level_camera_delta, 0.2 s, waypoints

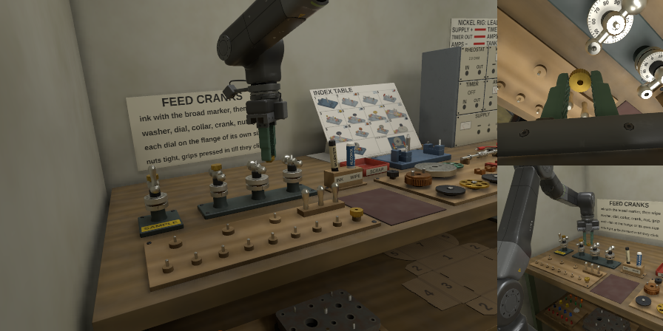R 34 135 683, 0 100 -1, 39 1 92, 23. Camera 1129, -2 22 97, 100 8 0

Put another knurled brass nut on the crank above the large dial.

R482490531500482500492
